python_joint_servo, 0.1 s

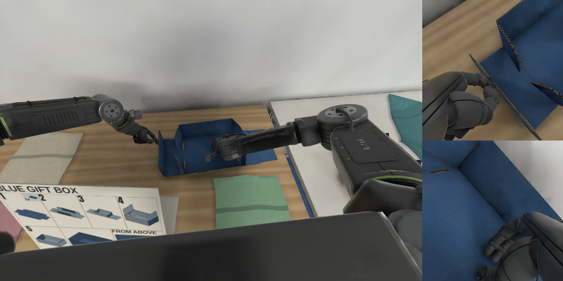R joints 68 31 -113 103 18 -57 93, 470 -64 15, 0 0 -100, 98 22 0, 14, tips 12 25 105, 18 52 105, 4 53 105, -10 53 102, -23 55 92. L joints 92 51 -119 99 101 -54 44, 443 196 125, -63 -23 -74, -77 12 62, 0, tips 27 -66 80, 25 -93 101, 5 -34 54, -8 -31 49, -19 -31 46. Torso joints 774. Base. Head -6 57. Camera 121 -6 650, 54 -6 -84, -10 -99 0
right.servo_j([1.188, 0.542, -1.981, 1.794, 0.318, -0.991, 1.620])
right.gripper.move(0.014)
right.move_thumb(0.012, 0.025, 0.105)
right.move_index(0.018, 0.052, 0.105)
right.move_middle(0.004, 0.053, 0.105)
right.move_ring(-0.010, 0.053, 0.102)
right.move_little(-0.023, 0.055, 0.092)
left.servo_j([1.606, 0.893, -2.071, 1.728, 1.762, -0.944, 0.766])
left.gripper.move(0.000)
left.move_thumb(0.027, -0.066, 0.080)
left.move_index(0.025, -0.093, 0.101)
left.move_middle(0.005, -0.034, 0.054)
left.move_ring(-0.008, -0.031, 0.049)
left.move_little(-0.019, -0.031, 0.046)
torso.move(0.774)
base.move(0.000, 0.000, 0.000)
head.move(-0.101, 1.001)

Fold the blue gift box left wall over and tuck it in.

right.servo_j([1.178, 0.539, -1.983, 1.781, 0.305, -0.986, 1.625])
right.gripper.move(0.015)
right.move_index(0.018, 0.053, 0.105)
right.move_little(-0.023, 0.054, 0.092)
left.servo_j([1.560, 0.863, -2.070, 1.672, 1.753, -0.900, 0.741])
left.move_index(0.026, -0.094, 0.101)
torso.move(0.772)
